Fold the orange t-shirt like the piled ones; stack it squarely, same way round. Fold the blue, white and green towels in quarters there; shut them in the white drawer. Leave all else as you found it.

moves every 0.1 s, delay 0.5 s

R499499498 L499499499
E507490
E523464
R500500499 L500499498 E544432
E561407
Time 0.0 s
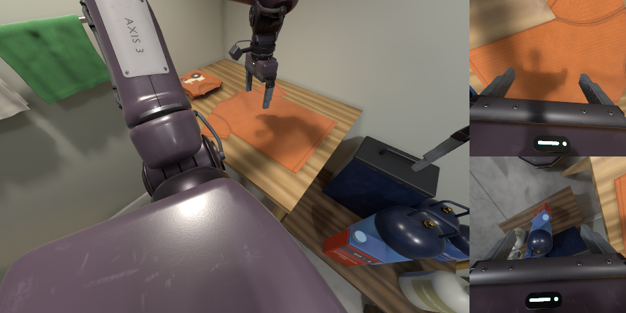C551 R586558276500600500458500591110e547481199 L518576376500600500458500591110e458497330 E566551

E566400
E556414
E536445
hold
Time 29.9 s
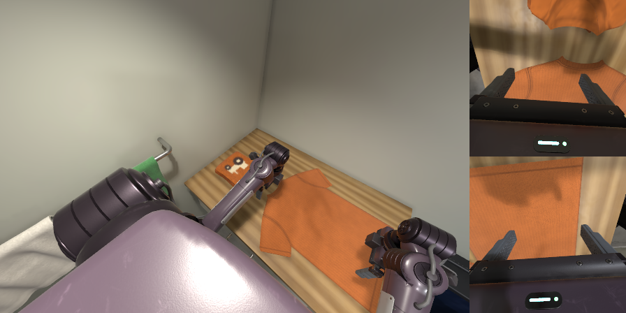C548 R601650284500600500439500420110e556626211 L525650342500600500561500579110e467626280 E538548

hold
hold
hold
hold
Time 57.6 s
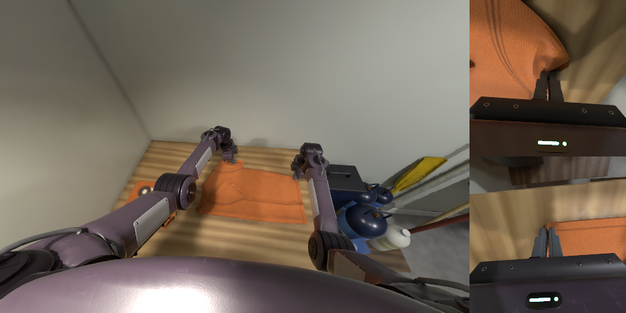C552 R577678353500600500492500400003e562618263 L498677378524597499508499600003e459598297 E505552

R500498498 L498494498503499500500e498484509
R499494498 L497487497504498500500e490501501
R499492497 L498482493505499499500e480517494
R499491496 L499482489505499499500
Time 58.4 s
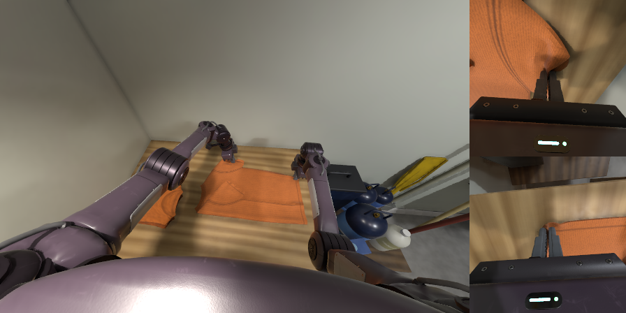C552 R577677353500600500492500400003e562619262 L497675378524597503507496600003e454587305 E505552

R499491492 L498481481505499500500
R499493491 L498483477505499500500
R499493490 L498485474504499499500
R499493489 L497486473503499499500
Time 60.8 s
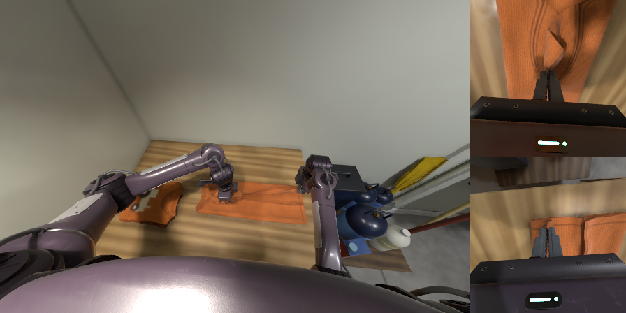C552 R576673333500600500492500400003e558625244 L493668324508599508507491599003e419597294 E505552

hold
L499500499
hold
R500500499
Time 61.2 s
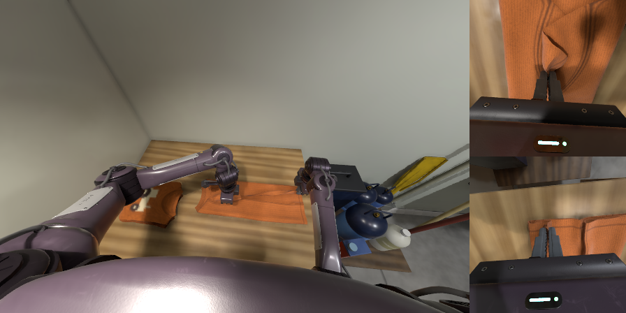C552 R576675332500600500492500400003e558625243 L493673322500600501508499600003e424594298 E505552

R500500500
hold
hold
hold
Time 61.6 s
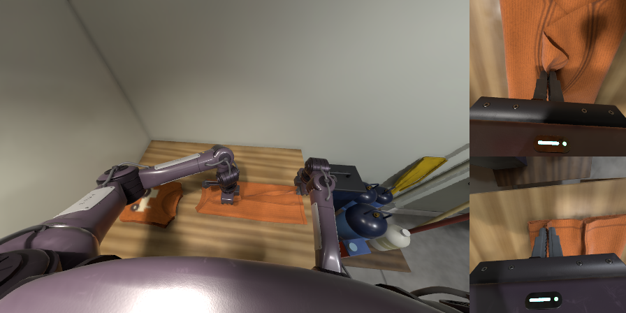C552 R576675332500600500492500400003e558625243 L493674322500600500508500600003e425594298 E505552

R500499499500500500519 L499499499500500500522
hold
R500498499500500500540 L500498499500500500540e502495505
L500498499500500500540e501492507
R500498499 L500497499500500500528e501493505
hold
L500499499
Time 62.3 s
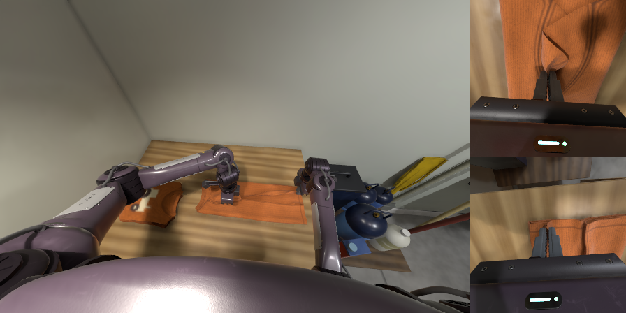C552 R576675332500600500492500400003e558625243 L493674322500600500508500600003e425594298 E505552

hold
hold
hold
hold
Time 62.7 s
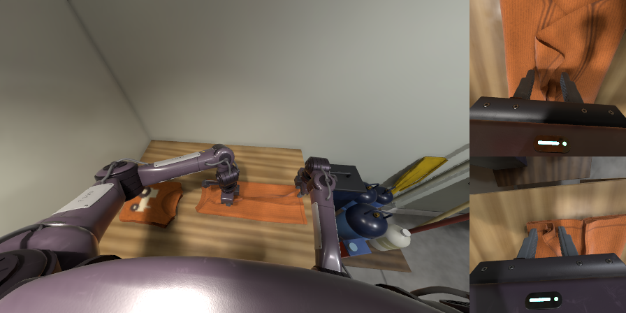C552 R576675332500600500492500400042e558625243 L493673322500600500508500600050e424592300 E505552

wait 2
R499498501496500500500 L498497505496500500500e506492507
R500497503493500501500 L496496511492500501500e510485513
R500498503493500501500 L495497511492500501500e510486512
R500500500493500501500 L494500506493500500500e507490508
R500499498493500500500 L492501503494500500500e506492506
R499499496494500500500 L492500501494500501500e507493505
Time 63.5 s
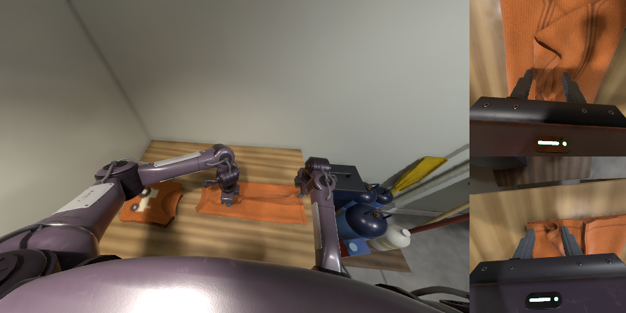C552 R576675332500600500492500400043e558625243 L493673322500600500508500600050e424592300 E505552

R499499493496500500500 L495499494e503493504
R499499490 L498499486499500500500e496493502
R499499488 L498500483e494493502
R498499488 L498500482e495491503
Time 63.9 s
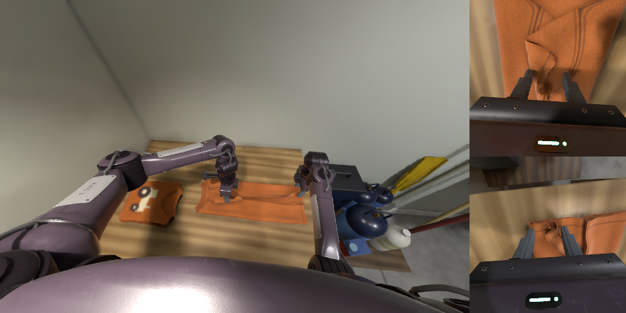C552 R576674333499599489492489401043e559623249 L491673326499599488508512599050e427586304 E505552

R498500488 L498499482e495491503
R499500489 L498499483e496492502
R499499489 L498500483e497493502
R499499489 L498499483e497490503
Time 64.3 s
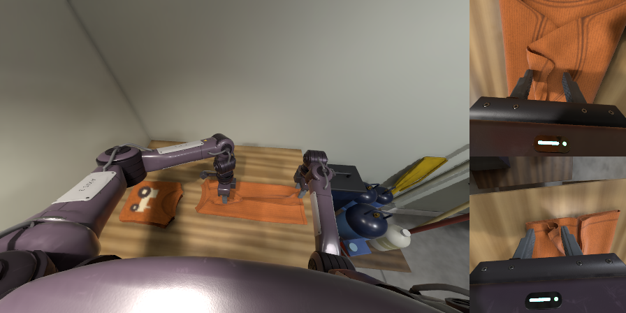C552 R576675331499598482492482402043e560623250 L489673324499599483508517598050e427583305 E505552

R499500488 L498499482e498489504
R499499489 L499499483e499491503
R499499489 L498500483e498496501
R499499489 L498500483
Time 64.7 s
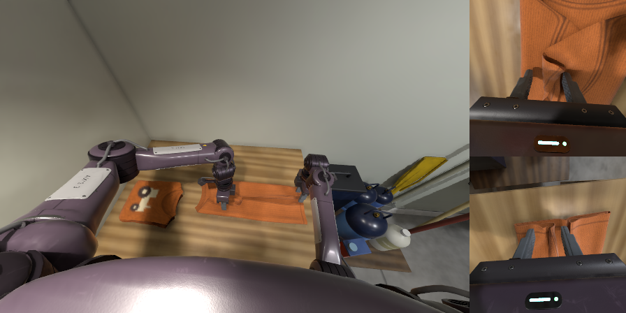C552 R575675326499598483492482402043e559624246 L488673317498599483508517598050e424579307 E505552

R499500488 L498500483
R498498489 L498498483
R498491490501500500500 L497491486501500500500e496493501
R499484491502500500500 L496484489502500500500e496483504
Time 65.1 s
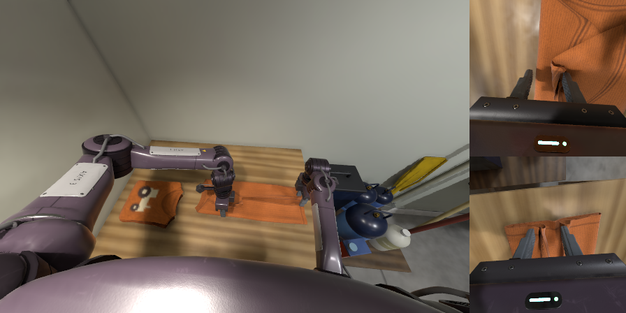C552 R575674321499598483492483402043e559625242 L488673310499599483508517598050e423575308 E505552

R499481491502500500500 L496481491502500500500e494484503
R499482491502500500500 L496482492502500500500e493489501
R500489494 L497489494
L499496498
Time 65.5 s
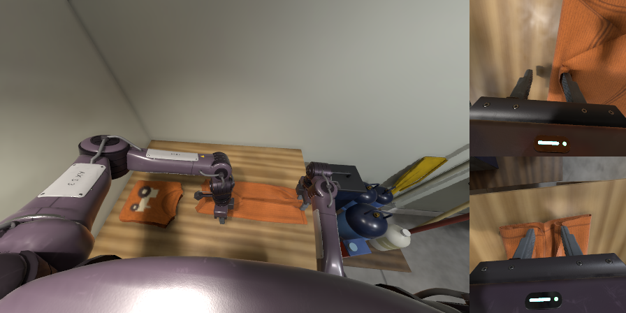C552 R574674317499598483492483402043e558626237 L487673302499599483508517598050e421576307 E505552

hold
hold
B500500501
B499500509
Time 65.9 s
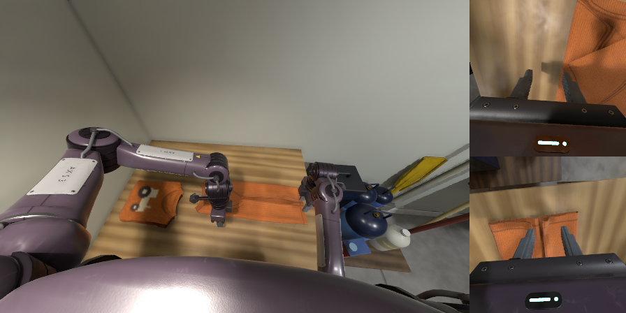C552 R574666313499599486492486401043e556626233 L485665298499599487508514599050e418569308 E505552

B498500524
B496501541
B494501554
B494501562
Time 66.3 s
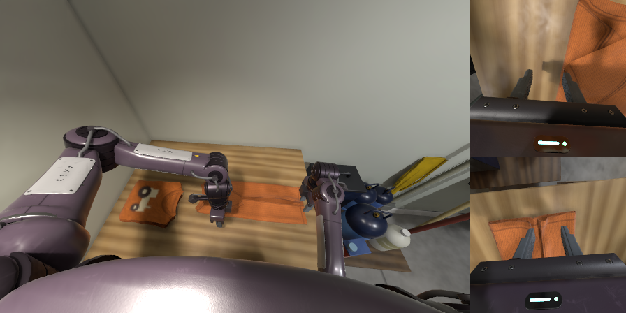C552 R574666313499599486492486401043e556626233 L485665298499599486508514599050e418569308 E505552

B494500564
B494500561
B494501554
B496501542
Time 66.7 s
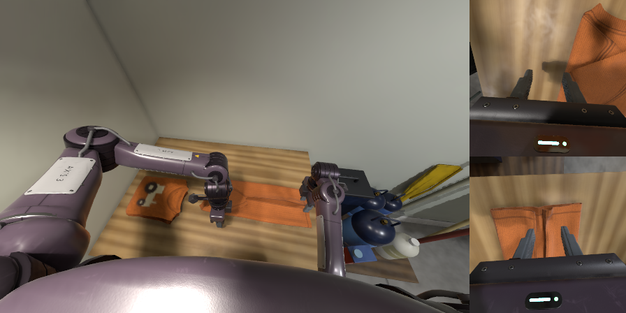C552 R574666313499599486492486401043e555626233 L485665298498599486508514599050e418569308 E505552

L500499499 B498500527
hold
R501500500
hold
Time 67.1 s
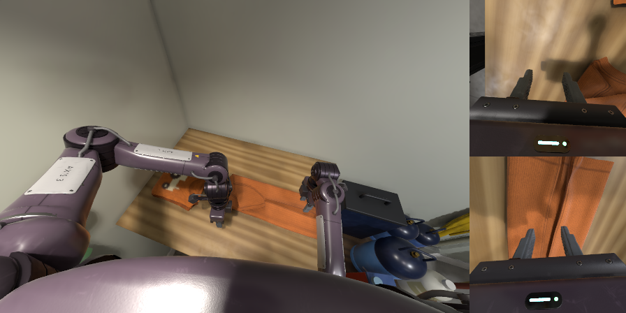C552 R574666313499599486492486401043e556626233 L485665298499599486508514599050e419569308 E505552

hold
hold
hold
hold
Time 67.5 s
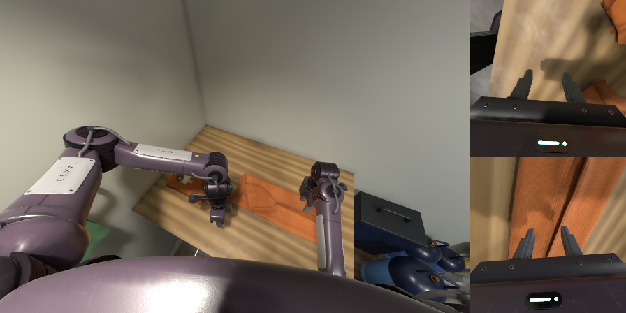C552 R574666313499599486492486401043e557626233 L486665298499599486508514599050e419569309 E505552

hold
hold
Re508500501
Re515500499
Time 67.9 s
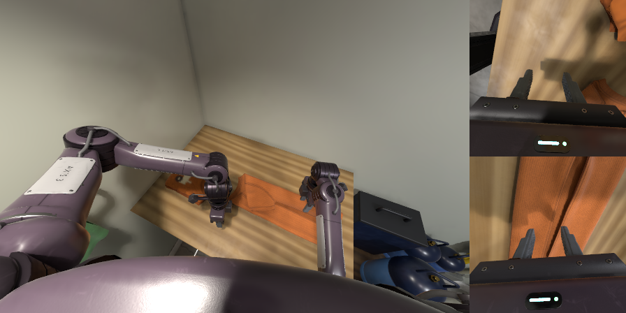C552 R574666313499599486492486401043e556626233 L485665298499599486508514599050e418569308 E505552

Re516499500
Re516499501
Re516498503
Re516498504
Re517498505
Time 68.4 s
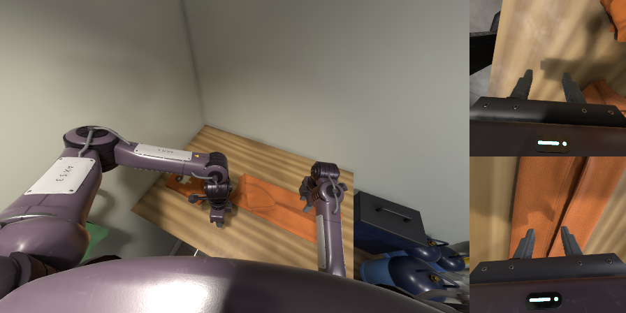C552 R574666313499599486492486401043e557626233 L485665298499599486508514599050e418569308 E505552

Re514498505
hold
hold
hold
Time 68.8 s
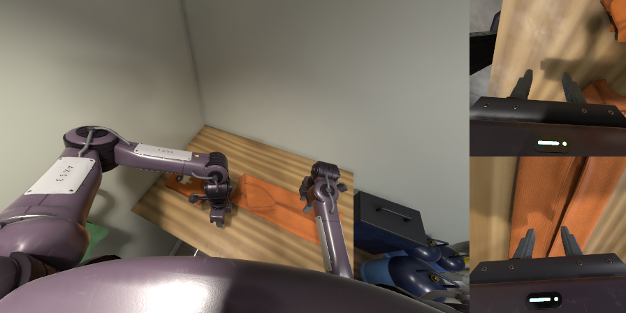C552 R574666313499599486492486401043e564626232 L485665298499599486508514599050e418569308 E505552

R498498505500498500500 L500499501501498500500
R496497511501495500500 L502498503501495500500e501494502
R495496515501493500500 L503497504501493499500
R494496516501493501500 L503497505501493499500
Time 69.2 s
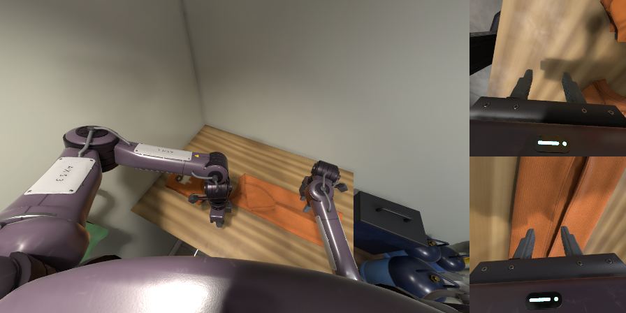C552 R574666313499599486492486401043e570625233 L485665298499599486508514599050e418569308 E505552

R493495517501492501500 L503497505501492500500
R492495517501491500500 L503497506502491500497
R490495519501491500500 L504497507502491499500
R488495520502491501500 L504497507502490499500
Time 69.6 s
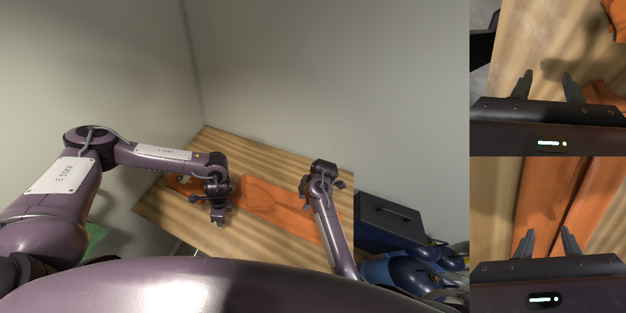C552 R573666316499599486496486401043e570625236 L486664299499599487504513599050e419568309 E505552

R487495521502490501500 L504497507502490500500
R486495521501489501500 L504497507502490500500
R485496521501489501500 L505497508502489499500
R483496521502489501500 L505498508502488499500
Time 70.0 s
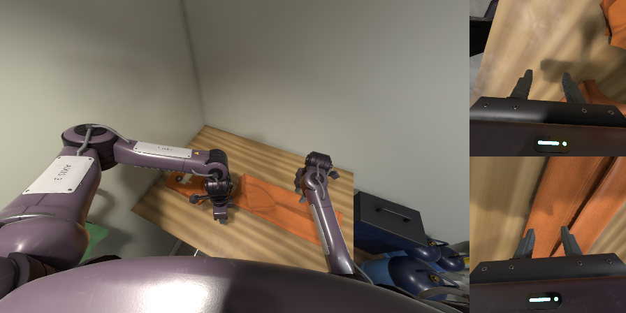C552 R570664323500599487508487401043e568624242 L487663302501599489492511599050e418568309 E505552

R481496520502488501500 L505499508502488499500
R481496520502488500500 L506499508502488499500
R479496520502488501500 L506499509502488500497
R478497519502488501497 L506499509502488500500
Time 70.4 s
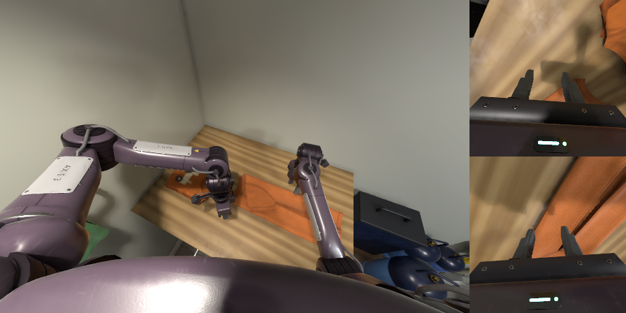C552 R564662334501599489526489404043e564622253 L490662306504600493475508596047e418568308 E505552

R477498518502488501500 L506500509502488499500e504499502
R477498517502488501500 L506501509502488499500
R476499515501489501500 L505502508503489500500
R475500514501489501500 L505503507503489500500
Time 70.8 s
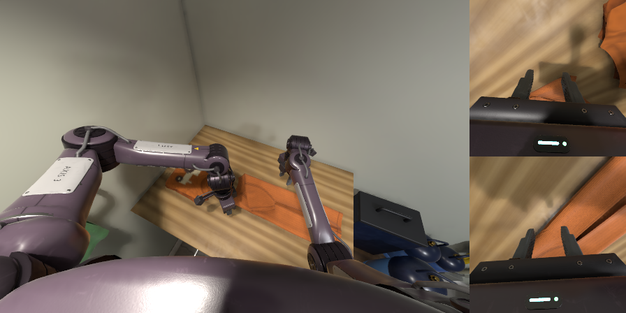C552 R557661343502600491541491409043e561621258 L492662309506600496459506591047e418569308 E505552

R475501513502488501500 L505504508502488499500
R474502511502488501500 L505504507502488499497
R475503508502489501500 L505505506502489499500
R476504506502490501500 L504506505502489499500
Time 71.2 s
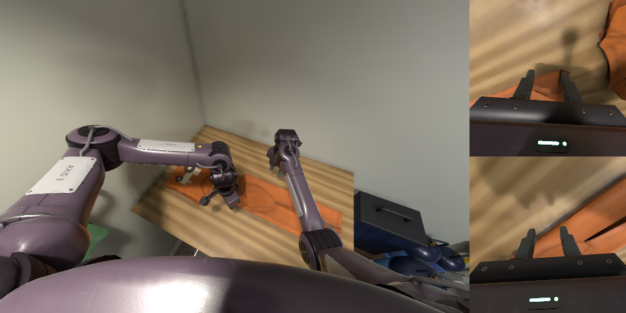C552 R547660351502600494557494418040e556617265 L494662314507600500443504582044e420569309 E505552

R477506503502490501500 L503506504502490500500
R479506501501490501500 L503506503502491500500
R488504500 L502504501501494500500
R496500500501499500500
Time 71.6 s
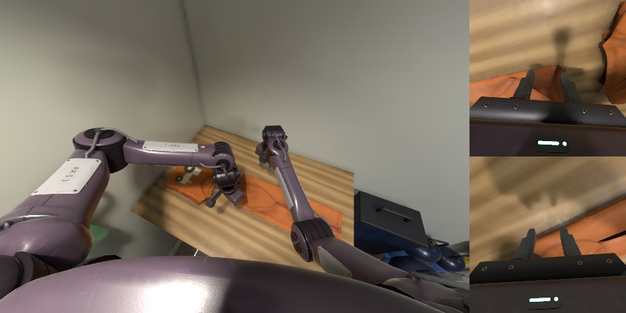C552 R534661358502600496573496432040e549614271 L497664318507600505427502569044e423572309 E505552

hold
hold
R497502497500498500500 L500501499501498500500
R489507496501494501500 L501504501501495499500
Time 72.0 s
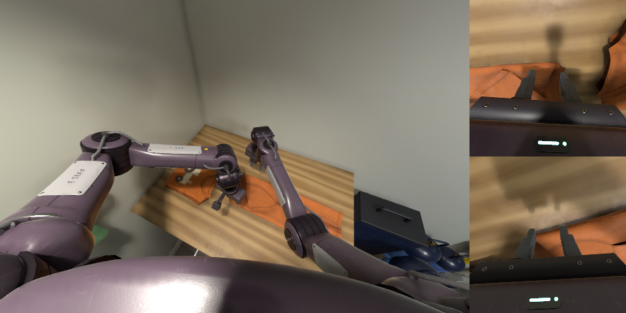C552 R525664359501600497581498442040e546612272 L498667320507599508419501558041e424574308 E505552

R485510494501492501500 L501506501501493499500
R487511492501492500500 L501506501502492500500
R491510490501493500500 L501505500502493500500
R495509490501494501500e502502497 L501505499501494500500
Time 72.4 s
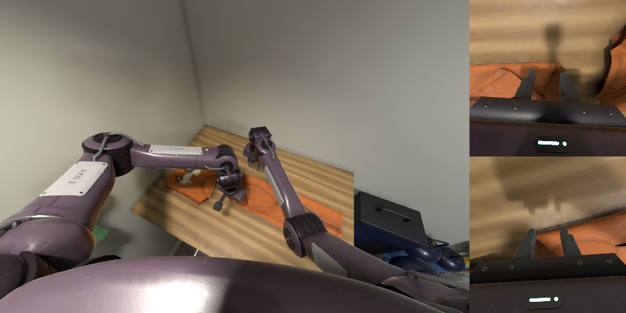C552 R524664360501600498582498443040e546612273 L498667320507599508418501557041e424574308 E505552

R497507492501495501500 L500504499501495500500
hold
R500500498
L500499499
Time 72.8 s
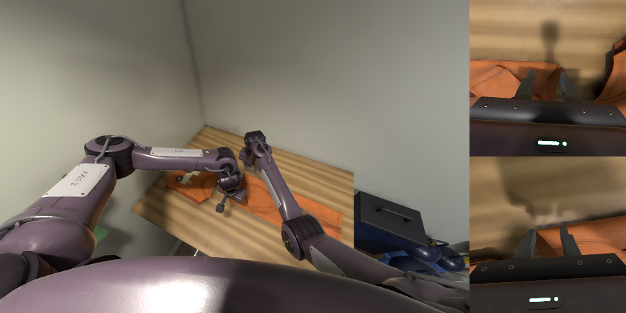C552 R519668358501600499588499452040e545613271 L499670321506599511412500548041e425576308 E505552

hold
R500502499499500499500 L501502499500500499500
R501508499499500498500 L500507499499500498500
R501511499499500498500 L500510500499500498500
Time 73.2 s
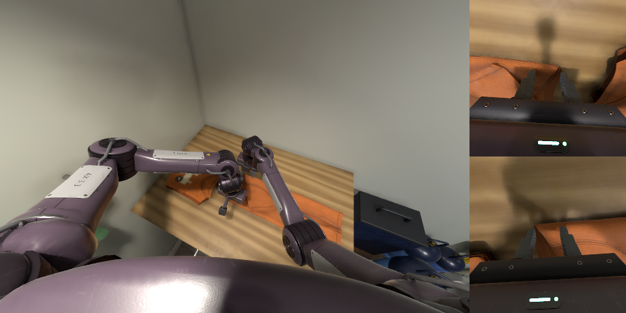C552 R517672355500600500591500458040e545615269 L499672321506599513409500542041e425578307 E505552

R501511499499500498500 L500510500499500498500
R501508499499500498500 L501509499499500498500
R501506499 L501507499499500498500
R500504498500501499500 L500504499500500499497e499499500
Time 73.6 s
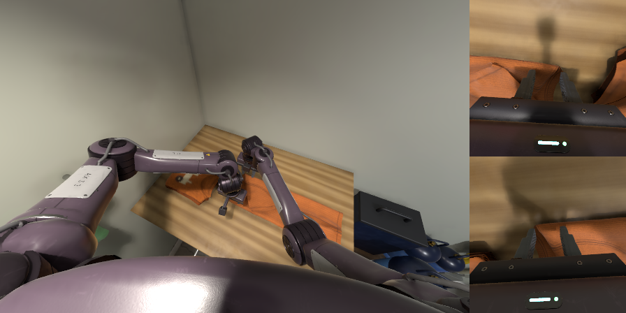C552 R516672355501600500591499458040e545614269 L499672321506599513409500542041e425578307 E505552

R500502498
R501502498500500500497 L500502499500500500500
R501502499500499500490 L500502499500500500496
R501502499500500500490
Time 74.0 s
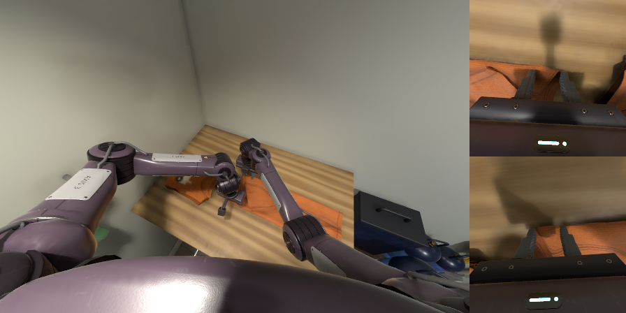C552 R517677355504600498591495458040e546613271 L499677321509599511409504542041e424580306 E505552

R501501498500500500490 L499501499500500501503
hold
R500502499500500501508
R500501499
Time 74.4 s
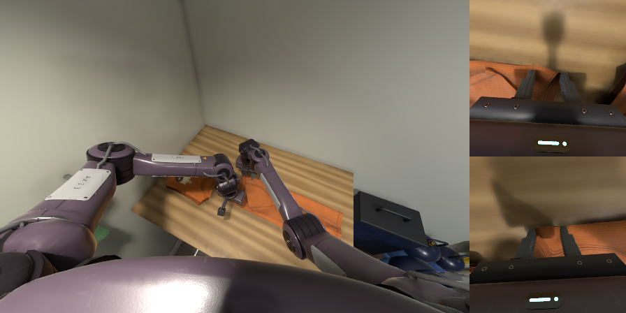C552 R517678355505600498590495458040e546613272 L499678322511599511409506542037e423580306 E505552

hold
hold
hold
hold
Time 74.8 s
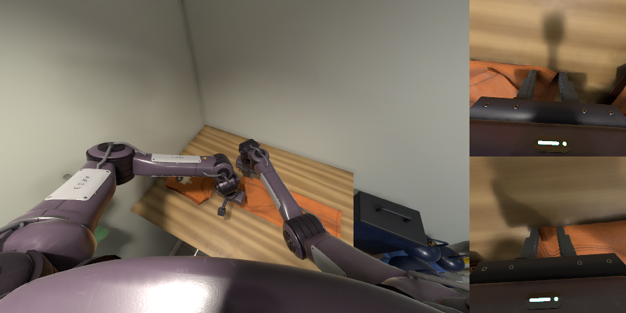C552 R517678355505600498590494458031e546613272 L499678322511599510409506542037e423580306 E505552

hold
R502502498500500500492 L501502498500500500490
R503502497500500500490 L502502498500500500490
R504502497 L503502497500500501490
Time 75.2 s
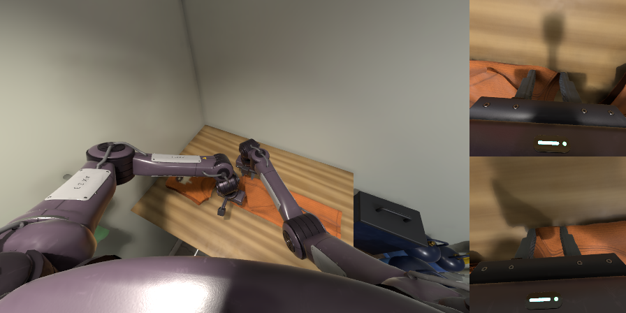C552 R517678355505600498590495458040e546613272 L499678322511599510409505542040e423580306 E505552

R505502496 L504502497
R505502496500500500490 L503502498501500501490
R504502497500500500490 L503502497500500500490
R503502497500500500494 L502503497500500501490
R504502497500500500490 L502503498500500501490
R504503497 L502502498
R504503497499500500496 L503502497500500501495
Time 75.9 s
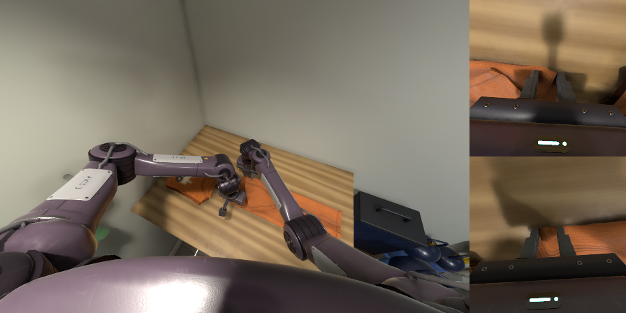C552 R518678355505600498590495458023e546614271 L500678321511599510409505542030e424581306 E505552

R505502496 L503503497
R505503496 L503502498500500500500
R504503497
hold
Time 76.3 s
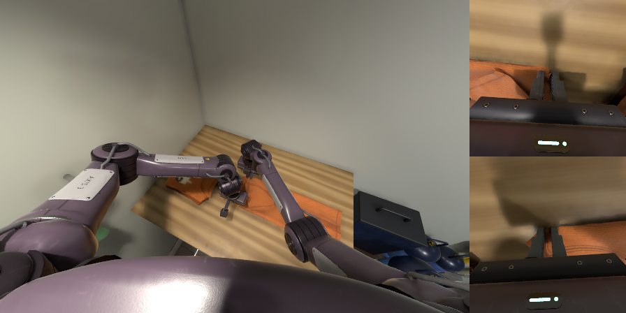C552 R519678354505600498591495458011e547614271 L502678321511599510409506542011e425581307 E505552

hold
L501502498500500500490
hold
hold
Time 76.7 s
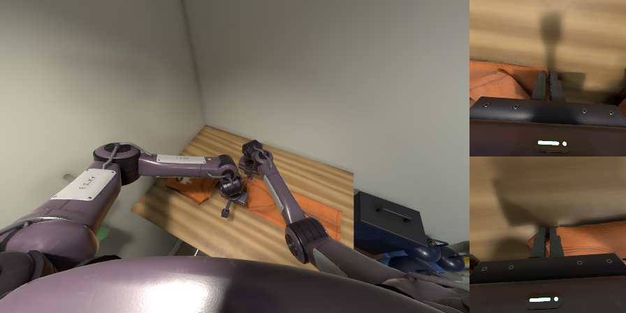C552 R520678354505600498591494458006e547614270 L503677320511599511409505542006e426581307 E505552

hold
hold
hold
hold
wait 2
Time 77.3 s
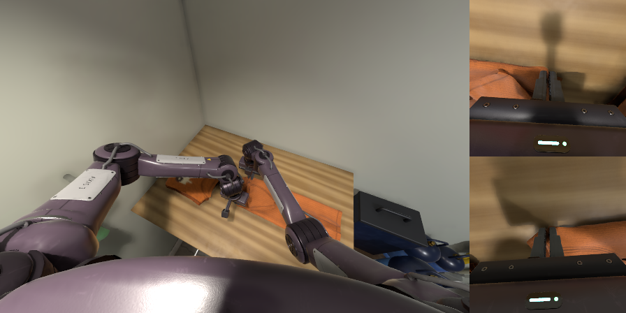C552 R520678354505600498591494458006e547614270 L503677320511599511409506542004e426581307 E505552

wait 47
Re504497507
Re506495510
Re505494511
Re505493512
Re506491513
Re506490514
Re507489515 L501503498
Re507488516
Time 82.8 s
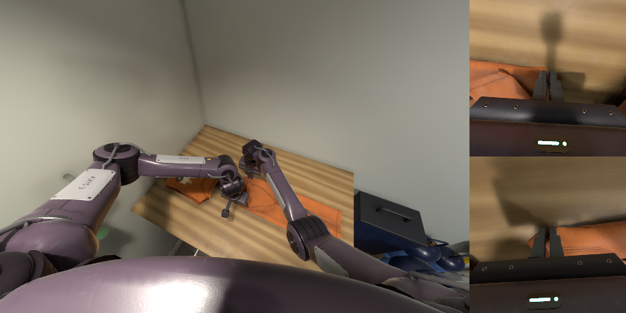C552 R520678354505600498591494458006e549613272 L503677320511599511409506542004e426581307 E505552

R502502498e508486516
Re508485516
Re508484517
R502502498500500500500e509479521
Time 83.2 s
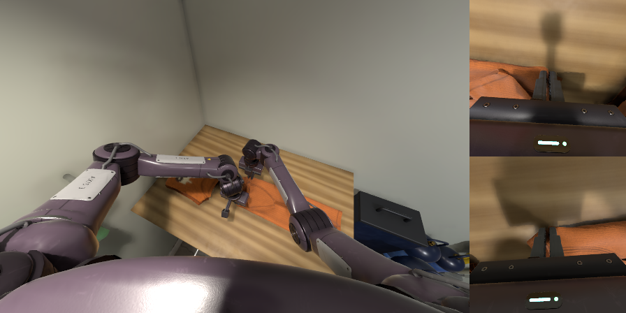C552 R520678354505600498591494458006e550610277 L503677320511599511409506542004e426581307 E505552

Re507481517
Re505483514
Re504484514
Re503484513
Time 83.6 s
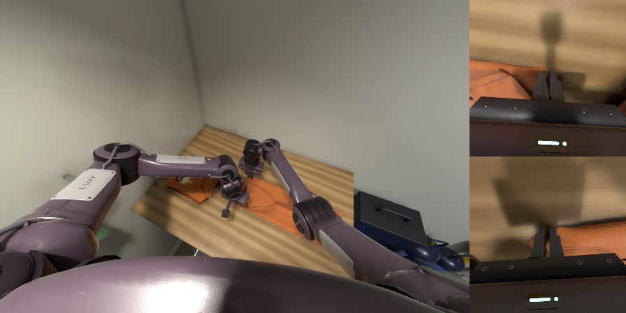C552 R520678354505600498591495458006e553604284 L503677320511599511409506542004e426581307 E505552

Re501484511
Re500485510
Re500485509
Re499486508
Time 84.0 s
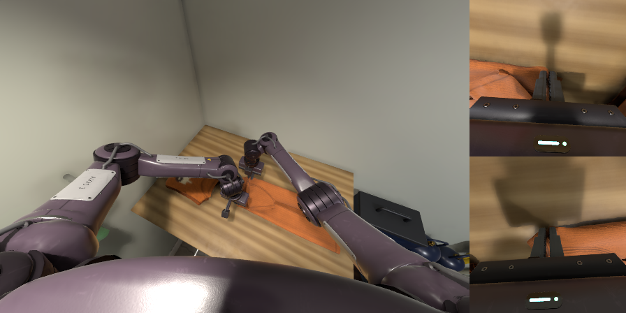C552 R520678354505600498591495458006e556597290 L503677320511599511409506542004e426581307 E505552

Re498486508
Re497486508
Re497487506
R502501498500500501500e498488506 L500501498
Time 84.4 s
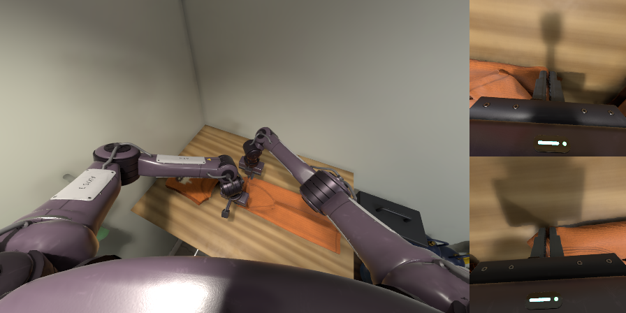C552 R520678354505600498591495458006e557592294 L503677320511599511409506542004e426581307 E505552

R501496499501500502500e506492504 L500497499501500501500
R500490499502500503500 L499491499501500502500
R499486499502500505495 L498487499502500503500
R498484499502500505500 L498485500
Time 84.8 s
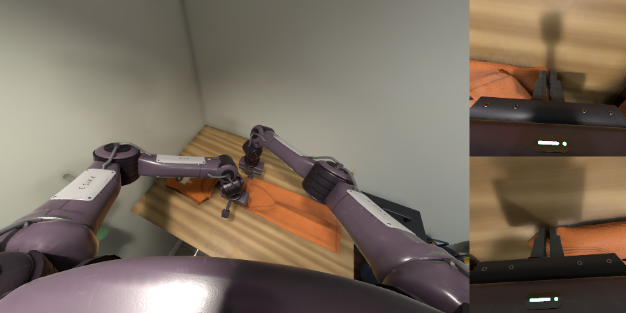C552 R520678354505600498591495458006e557586297 L503677320511599511409506542004e426581307 E505552

R497484499503500505500 L497484500502500502500
R495483500503500506500 L495483501503500503500e502488505
R494482501503500507500 L494482502503500503500
R494481502503500506500 L494482502502500502500
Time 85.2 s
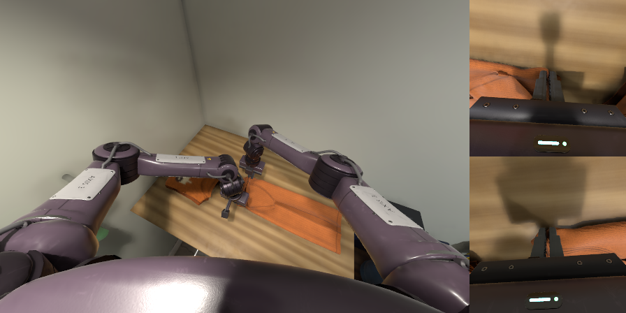C552 R520675353501600499591499458005e563582298 L502674320510599512409504542004e426580306 E505552

R494481501503500506500 L494481502502500502500
R493479502503500506500 L492480502502500502500
R491479503503500506500e507493501 L491479503502500502500e497482505
R490479503502500506500 L490479503502500502500e497475506
